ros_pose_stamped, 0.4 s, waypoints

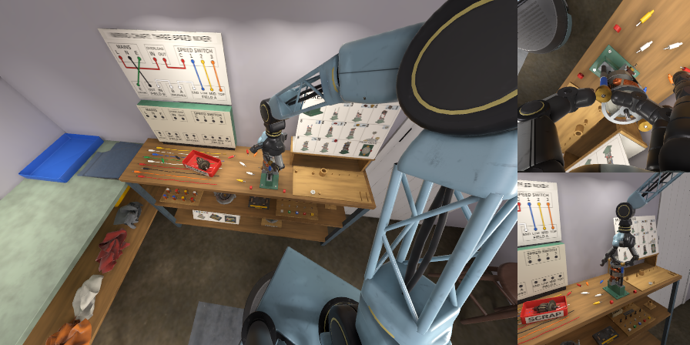R 465 458 187, -1 0 -100, 48 88 -1, 21, tips 0 -23 158, 30 107 170, 0 21 159, -30 107 170. Camera 14 242 806, 50 31 -81, 53 -85 0
pose: {position: {x: 0.4654, y: 0.4584, z: 0.1868}, orientation: {x: -0.246, y: -0.969, z: 0.002, w: 0.005}}
gripper: {position: 0.0207}
thumb: {thumb_x: 0.0000, thumb_y: -0.0235, thumb_z: 0.1576}
index: {index_x: 0.0303, index_y: 0.1070, index_z: 0.1700}
middle: {middle_x: 0.0000, middle_y: 0.0205, middle_z: 0.1594}
ring: {ring_x: -0.0303, ring_y: 0.1070, ring_z: 0.1700}

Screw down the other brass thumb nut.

pose: {position: {x: 0.4641, y: 0.4595, z: 0.1859}, orientation: {x: -0.207, y: -0.978, z: 0.005, w: 0.003}}
gripper: {position: 0.0198}
thumb: {thumb_x: 0.0000, thumb_y: -0.0236, thumb_z: 0.1577}
index: {index_x: 0.0303, index_y: 0.1070, index_z: 0.1699}
ring: {ring_x: -0.0303, ring_y: 0.1068, ring_z: 0.1706}
